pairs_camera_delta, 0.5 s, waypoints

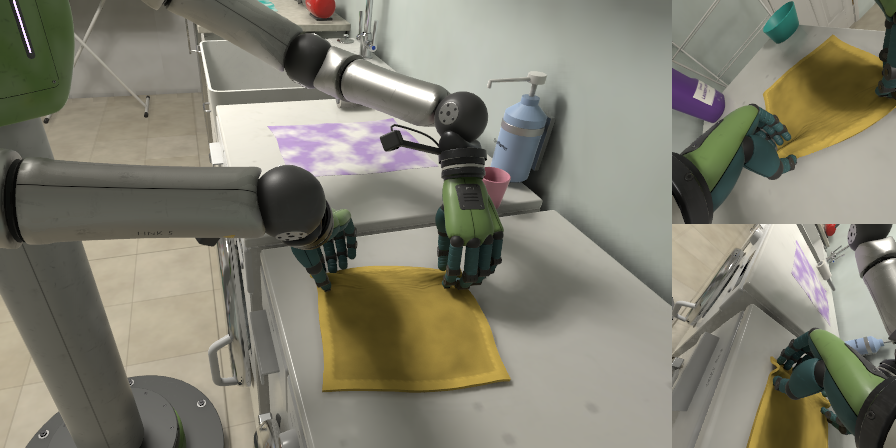R -16 71 655, 24 78 58, -1 -60 80, 18, tips 14 30 125, 21 63 126, 4 62 125, -12 63 122, -28 66 109. L 163 71 673, -4 84 55, -10 -55 83, 23, tips 15 -25 124, 21 -63 125, 4 -63 125, -12 -63 122, -28 -65 109. Camera 1300, 5 -82 -57

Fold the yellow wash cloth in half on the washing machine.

R: position x=+1 y=+7 z=-4 rotation rx=-0.2 ry=-0.1 rz=+0.2 grip=-18 thumb thumb_x=+2 thumb_y=+9 thumb_z=+0 index index_x=+0 index_y=-12 index_z=+0 middle middle_x=+0 middle_y=-10 middle_z=+0 ring ring_x=+0 ring_y=-10 ring_z=+0 little little_x=+0 little_y=-12 little_z=+0 | L: position x=+0 y=+7 z=-2 rotation rx=+0.4 ry=-0.1 rz=+0.2 grip=-16 thumb thumb_x=+0 thumb_y=-8 thumb_z=+0 index index_x=+0 index_y=+9 index_z=+0 middle middle_x=+0 middle_y=+9 middle_z=+1 ring ring_x=+0 ring_y=+10 ring_z=+0 little little_x=+0 little_y=+11 little_z=+0
